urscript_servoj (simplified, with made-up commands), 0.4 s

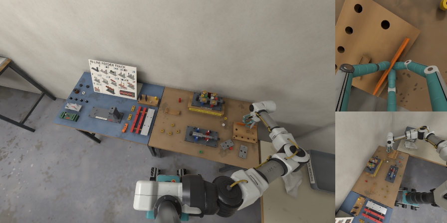R joints 65 67 -88 73 86 -68 17, 527 -608 49, 0 0 -100, 98 -18 0, 0, tips 0 -8 199, 4 4 199, -5 4 199. Torso joints 487. Base. Camera 40 -10 1172, 45 3 -89, 5 -100 -1
servoj([1.1401, 1.1645, -1.5300, 1.2775, 1.4966, -1.1784, 0.3022])
rq_move(254)
set_thumb([0.000, -0.008, 0.199])
set_index([0.004, 0.004, 0.199])
set_middle([-0.005, 0.004, 0.199])
set_torso([0.487])
set_base([0.000, 0.000, 0.0000])

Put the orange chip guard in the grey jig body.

servoj([1.1869, 1.2159, -1.5051, 1.3719, 1.4851, -1.2533, 0.3432])
rq_move(243)
set_thumb([0.000, 0.005, 0.194])
set_index([-0.011, -0.007, 0.192])
set_middle([0.012, -0.007, 0.191])
set_base([0.000, 0.000, 0.0001])
